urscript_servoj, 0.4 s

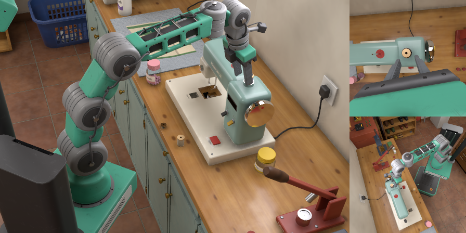R joints 35 11 14 68 0 72 0, 528 -322 314, 21 -15 -97, -57 -82 0, 46. Torso joints 537. Camera -733 -633 1302, 68 29 -68, 42 -91 2
servoj([0.6029, 0.1898, 0.2383, 1.1884, -0.0015, 1.2614, 0.0027])
rq_move(148)
set_torso([0.537])

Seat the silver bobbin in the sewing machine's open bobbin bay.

servoj([0.5414, -0.1710, 0.3365, 1.5668, -0.0308, 1.1103, 0.0238])
rq_move(158)
